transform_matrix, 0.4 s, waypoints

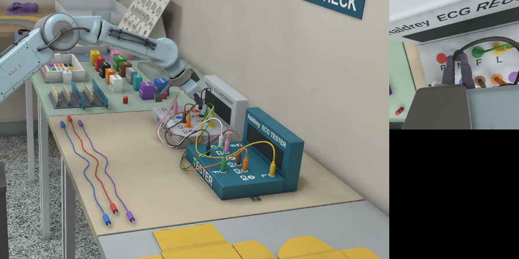R 278 -735 89, 1 -63 -78, -100 -2 0, 11. Base. Camera -1291 -114 659, 87 -34 -37, -34 -94 8
matrix: 0.020 -1.000 0.013 0.278 -0.780 -0.024 -0.625 -0.735 0.625 0.002 -0.780 0.089; gripper: 0.011
base: 0.000 0.000 0.000

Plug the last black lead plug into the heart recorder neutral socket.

matrix: 0.020 -1.000 0.014 0.277 -0.780 -0.024 -0.625 -0.736 0.625 0.002 -0.781 0.082; gripper: 0.000
